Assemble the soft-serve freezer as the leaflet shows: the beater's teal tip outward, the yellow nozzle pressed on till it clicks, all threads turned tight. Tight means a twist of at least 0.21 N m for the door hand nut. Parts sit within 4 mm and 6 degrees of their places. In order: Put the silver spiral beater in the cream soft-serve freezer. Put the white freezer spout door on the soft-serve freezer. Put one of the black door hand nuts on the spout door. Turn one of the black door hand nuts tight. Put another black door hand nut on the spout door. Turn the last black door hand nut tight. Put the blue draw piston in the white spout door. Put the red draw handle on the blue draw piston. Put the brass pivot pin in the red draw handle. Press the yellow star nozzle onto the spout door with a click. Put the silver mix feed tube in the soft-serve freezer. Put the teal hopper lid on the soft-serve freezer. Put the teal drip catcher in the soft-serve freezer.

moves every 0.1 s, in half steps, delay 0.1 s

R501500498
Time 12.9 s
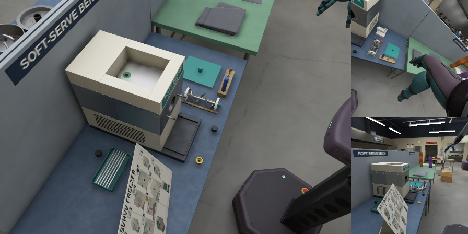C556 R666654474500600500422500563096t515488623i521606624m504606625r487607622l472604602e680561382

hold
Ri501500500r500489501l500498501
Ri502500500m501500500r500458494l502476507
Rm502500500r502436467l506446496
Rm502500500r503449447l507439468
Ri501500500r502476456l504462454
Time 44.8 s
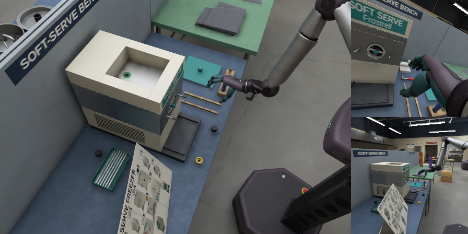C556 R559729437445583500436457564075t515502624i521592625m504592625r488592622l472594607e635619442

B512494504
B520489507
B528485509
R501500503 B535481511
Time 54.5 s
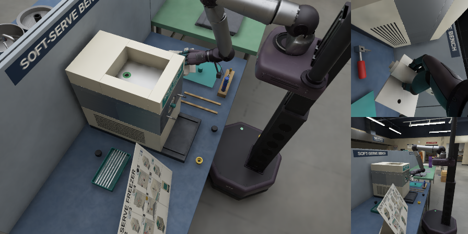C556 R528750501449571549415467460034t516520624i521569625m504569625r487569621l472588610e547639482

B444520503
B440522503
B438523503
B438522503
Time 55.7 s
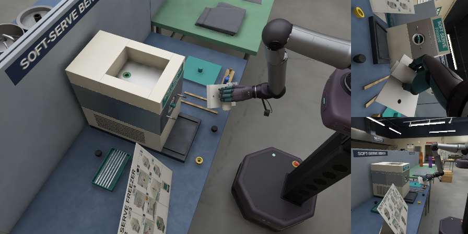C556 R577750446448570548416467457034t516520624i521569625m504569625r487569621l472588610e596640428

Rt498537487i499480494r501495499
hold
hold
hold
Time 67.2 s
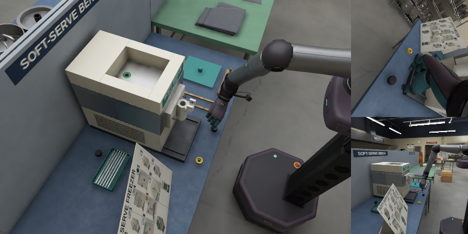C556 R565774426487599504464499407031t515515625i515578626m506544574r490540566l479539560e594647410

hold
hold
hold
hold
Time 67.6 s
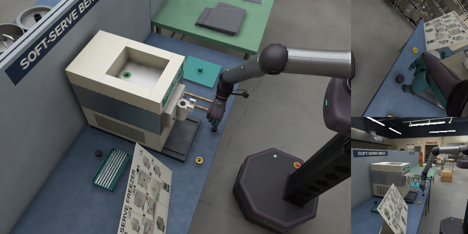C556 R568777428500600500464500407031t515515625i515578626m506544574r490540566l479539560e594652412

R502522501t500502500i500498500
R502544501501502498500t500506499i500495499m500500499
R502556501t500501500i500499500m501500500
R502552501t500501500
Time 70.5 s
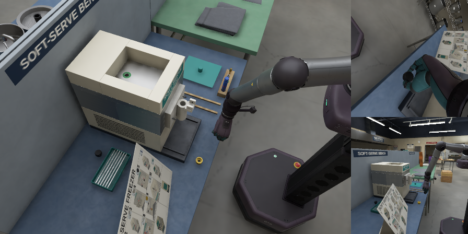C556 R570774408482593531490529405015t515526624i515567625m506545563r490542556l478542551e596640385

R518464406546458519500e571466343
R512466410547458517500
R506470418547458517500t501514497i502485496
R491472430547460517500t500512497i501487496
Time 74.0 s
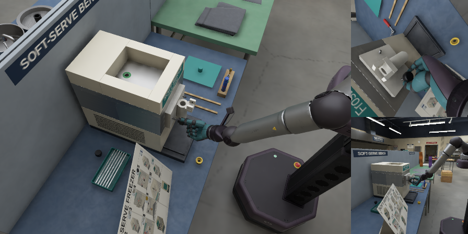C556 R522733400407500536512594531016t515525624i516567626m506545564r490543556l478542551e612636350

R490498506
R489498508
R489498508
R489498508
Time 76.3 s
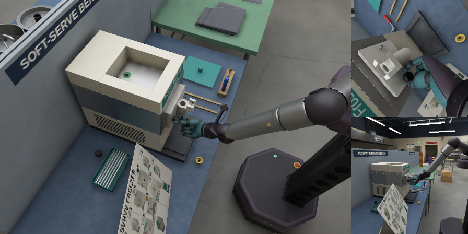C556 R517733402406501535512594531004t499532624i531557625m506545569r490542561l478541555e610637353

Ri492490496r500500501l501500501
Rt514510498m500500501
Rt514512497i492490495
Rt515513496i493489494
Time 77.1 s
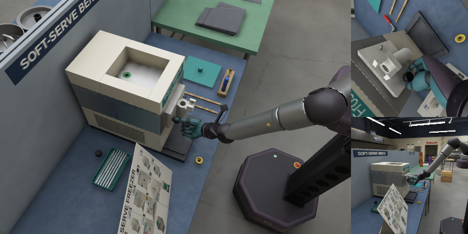C556 R517733402406501535512594531014t512526625i518564625m506545570r490542562l479541556e610637354

Rt504498499i498503500
Rt502495500i498506500
Rt501495500i499506500
Rt495497500i504504500
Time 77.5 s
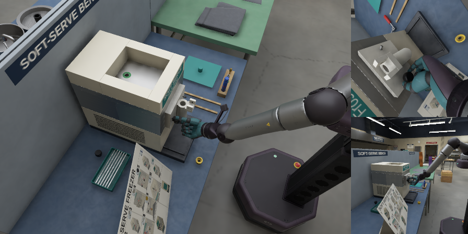C556 R517733402406501535512594531019t516523624i515568625m506545571r490542562l479541556e610637353

Rt487501500i512499500
Rt482506500i517494500
Rt484509500i514492500
Rt494510500i506490499
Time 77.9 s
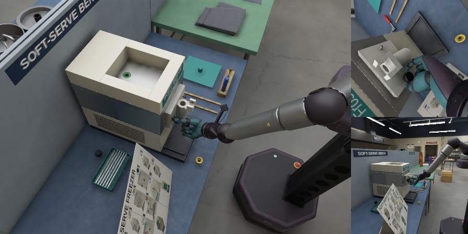C556 R517733402406501535512594531017t501524624i529567626m506545571r490542562l479541556e610637353

Rt505513500i497487498
Rt512516499i491484496
Rt515511499
hold
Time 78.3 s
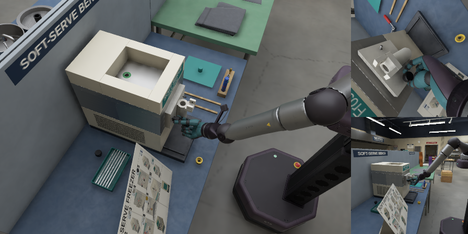C556 R517733402406501535512594531004t500532625i530558625m506545571r490542562l479541556e610637353

Rt514510498i493490495
Rt513511497i492489495
Rt514512496i492489494
Rt514514496i492489495
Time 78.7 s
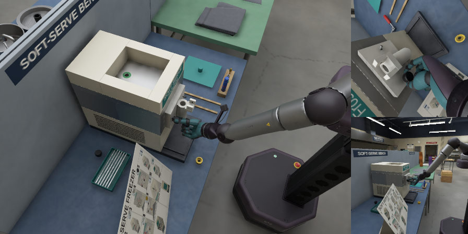C556 R517733402406501535512594531009t504528625i527560625m506545571r490542562l479541556e610637354

Rt514515495
Rt513516495i494487495
Rt512517495
Rt506499500i496502500
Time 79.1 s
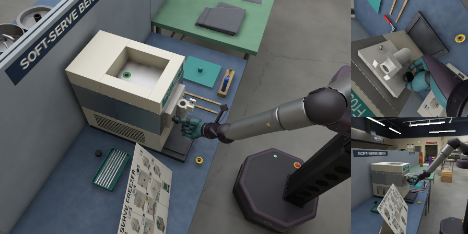C556 R517733402406501535513594531014t512526624i518564625m506545571r490542562l479541556e610637354

Rt504497500i498505500
Rt502495500i498506500
Rt497496500i501504500
Rt490498500i509501500
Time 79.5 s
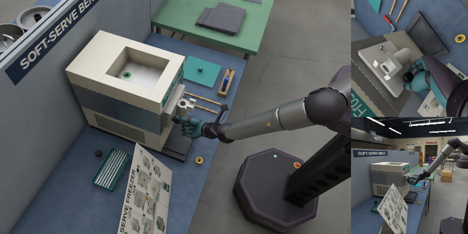C556 R517733402406501535512594531020t517522624i515570625m506545571r490542562l479541556e610637353

Rt483504500i516496500
Rt482508500i516492500
Rt489510500i509491500
Rt500512499i500488498
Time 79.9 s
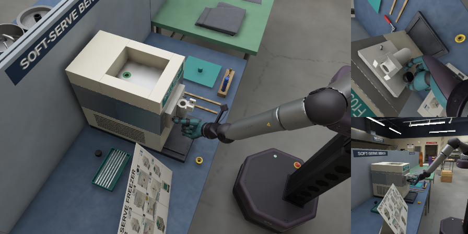C556 R517733402406501535512594531015t498525625i532565626m506545571r490542562l479541556e610637353

Rt510516498i493485496
Rt513516498i491484495
Rt515510499i493489496
Ri493489496
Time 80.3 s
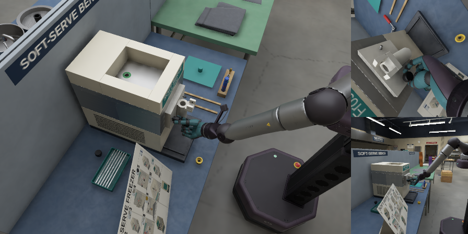C556 R517733402406501535512594531004t499532624i530558625m506545571r490542562l479541556e610637353

Rt515510498i492489495
Rt515511497i492489495
Rt515513496i491488494
Rt515514495i492488494
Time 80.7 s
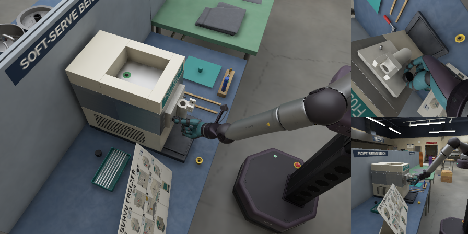C556 R517733402406501535513594531010t504528625i526561625m506545571r490542562l479541556e610636354

Rt515516495
Ri496485495
Rt510518495
Rt504498500i497503501
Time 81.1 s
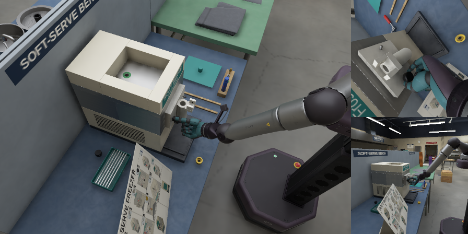C556 R517733402406501535512594531015t514526624i516566625m506545571r490542562l479541556e610637354

Rt503495500i499505500
Rt500494500i500505500
R502498501t493497500i506503500
Rt485502500i513498500
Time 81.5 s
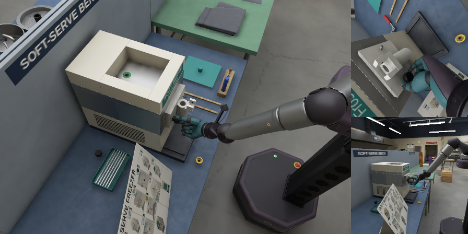C556 R517733402406501535512594531022t517521624i515570625m506545571r490542562l479541556e610637353

Rt481507500i517493500
Rt486509500i513491500
Rt496511500i504490499
Rt507514499i495486497
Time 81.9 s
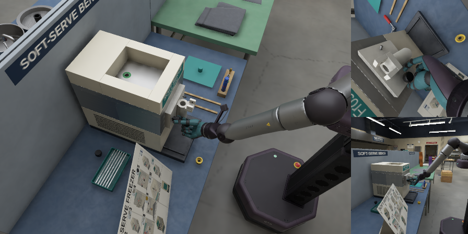C556 R517733402406501535512594531012t497527625i533564626m506545571r490542562l479541556e610637354

Rt513516498i491484495
Rt515511499i493488496
Ri492489496
Rt514510498i492489495
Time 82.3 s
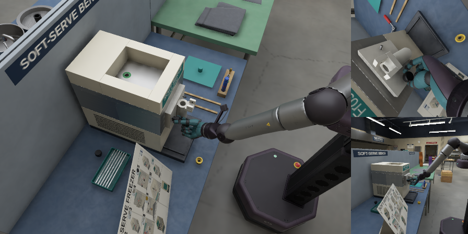C556 R517733402406501535512594531006t501531625i531558625m506545571r490542562l479541556e610637354

Rt514512497i492489495
Rt514513496i492489494
Rt514515495i492488494
Rt514516495i493487495
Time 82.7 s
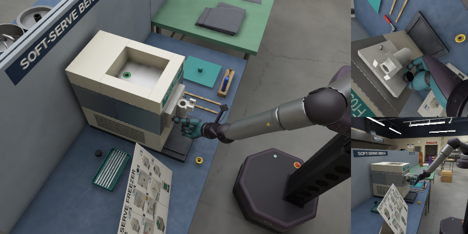C556 R517733402406501535512594531012t507526625i524562625m506545571r490542562l479541556e610637354

Rt513517495i495486495
hold
Rt502499499i496502500
Rt500496499i498505500
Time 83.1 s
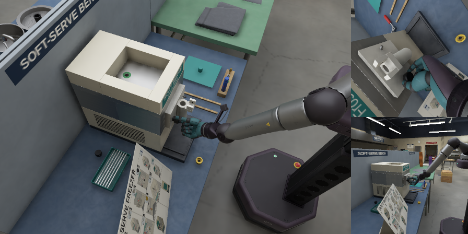C556 R517733402406501535512594531014t518526625i516565625m506545571r490542562l479541556e610637354

Rt499494500i498506500
Rt495496500i503504500
Rt488500500i510500500
Rt482505500i516495500
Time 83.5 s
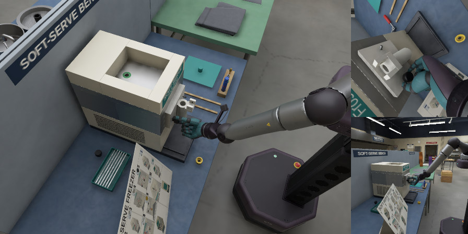C556 R517733402406501535512594531023t515520624i516571625m506545571r490542562l479541556e610637353

Rt483509500i516492500
Rt491510500i508491500
Rt503513500i499488498
Rt511516499i491484496
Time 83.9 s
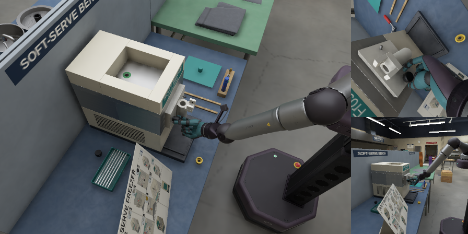C556 R517733402406501535512594531009t497529624i533562626m506545571r490542562l479541556e610637353

Rt513516498i491485495
Rt514510499i493489496
Rt515510499i493490496
Rt515510498i492490495
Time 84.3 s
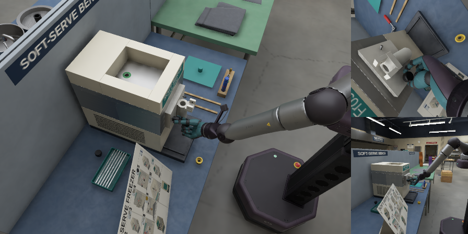C556 R517733402406501535512594531006t500531625i530558625m506545571r490542562l479541556e610637354

Rt515512497
Rt515514495i493488494
Rt514515495i493487495
Rt513516495
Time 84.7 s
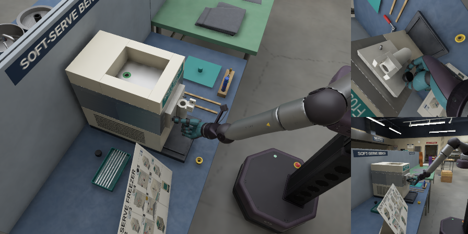C556 R517733402406501535512594531012t508527625i523563625m506545571r490542562l479541556e610637354

Rt512517495i496485495
hold
Rt503497500i497504500
Rt501494500i498507500
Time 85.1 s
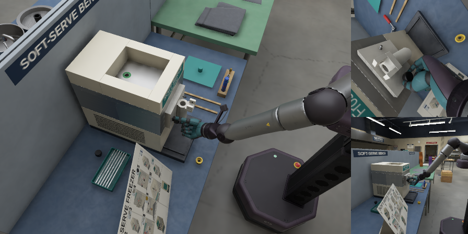C556 R516733402406501535513594531014t517526625i515565625m506545571r490542562l479541556e610637354

Rt498495500i500506500
Rt492498500i508503500
Rt485503500i515497500
Rt482508500i517492500
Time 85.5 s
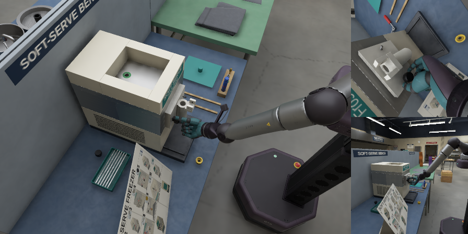C556 R517733402406501535512594531022t512521625i519571626m506545571r490542562l479541556e610637354

Rt487509500i511491500
Rt498512500i502489499
Rt509515499i494486497
Rt513516498i491484495
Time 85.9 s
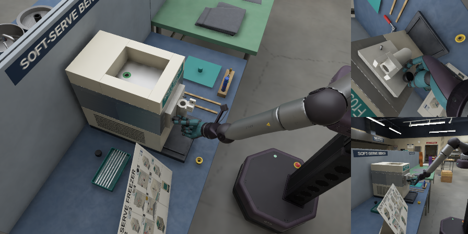C556 R517733402406501535512594531007t498530625i532559625m506545571r490542562l479541556e610637354

Rt515510499i493489496
Ri493490496
Rt514510498i492490495
Rt514512497i492490495
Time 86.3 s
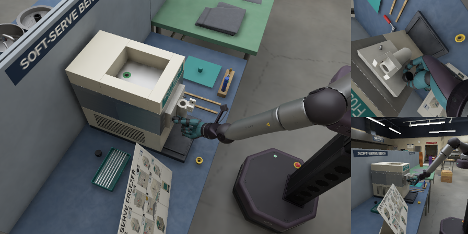C556 R517733402406501535512594531007t502530625i529559625m506545571r490542562l479541556e610637354

Rt514513496i492489495
Rt514514495i492488494
Rt514515495i493487495
Rt513517495i495486495
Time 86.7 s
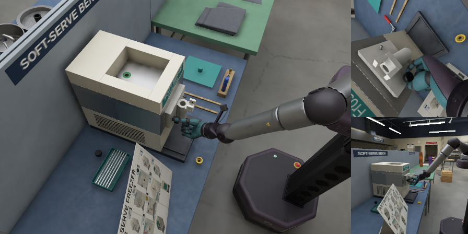C556 R517733402406501535513594531013t509526625i521563625m506545571r490542562l479541556e610637354

hold
Rt504499499i498503500
Rt502495499i498506500
Ri499506500
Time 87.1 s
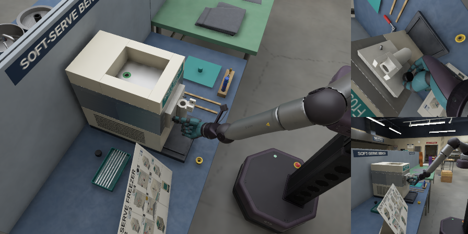C556 R517733402406501535512594531016t516525624i515566625m506545571r490542562l479541556e610637354

Rt495496500i504503500
Rt487501500i512499500
Rt482506500i517494500
Rt484509500i515492500
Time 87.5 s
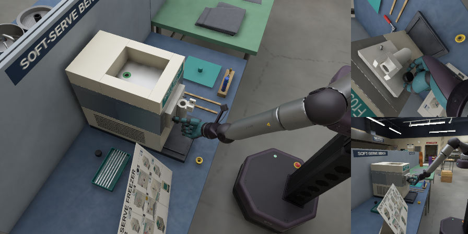C556 R517733402406501535512594531021t508521624i523570626m506545571r490542562l479541556e610637353

Rt493510500i506490499
Rt505513500i497487498
Rt512516499i491484496
Rt515511500i492488496
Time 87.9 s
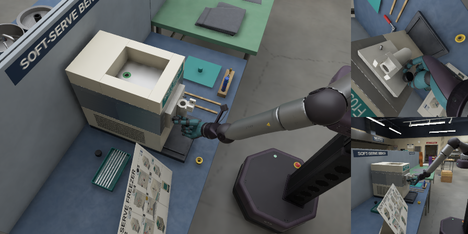C556 R517733402406501535512594531005t499531624i531558625m506545571r490542562l479541556e610637353

Rt514510499
Rt514510498
Rt514511497i492489494
Rt514512496i491489494
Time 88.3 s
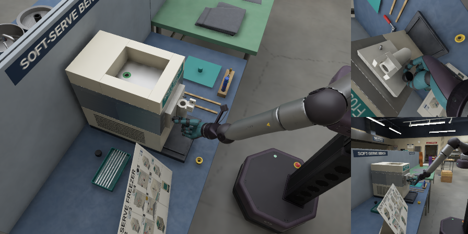C556 R517733402406501535512594531008t502530625i530559626m506545571r490542562l479541556e610637354

Rt515513496i491488494
Rt515515496i493487495
Rt514516495i495486495
Ri497485495
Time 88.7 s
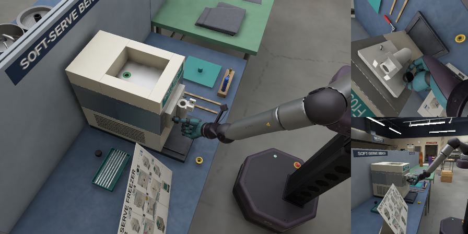C556 R517733402406501535512594531014t510526625i520565625m506545571r490542562l479541556e610637354

Rt505499500i496502500
Rt503497500i498504500
Rt501495500i498505500
R502498501t498496500i502504500
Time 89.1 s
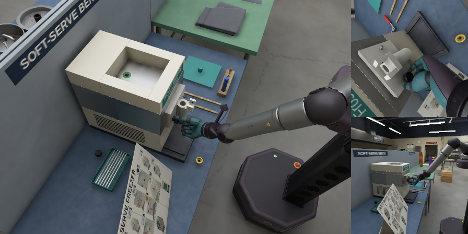C556 R517733402406501535512594531018t516523625i515568625m506545571r490542562l479541556e610637354

Rt490499500i509501500
Rt483504500i515496500
Rt482508500i516492500
Rt489510500i509491500
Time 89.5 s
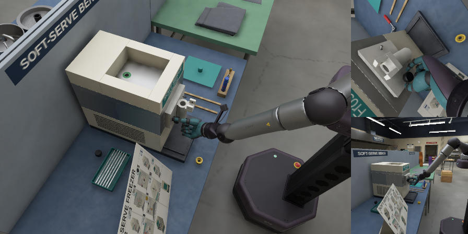C556 R517733402406501535512594531019t504523625i527569626m506545571r490542562l479541556e610637354

Rt501512499i501488498
Rt510516498i493485496
Rt513516498i491484495
Rt514510499i492489496
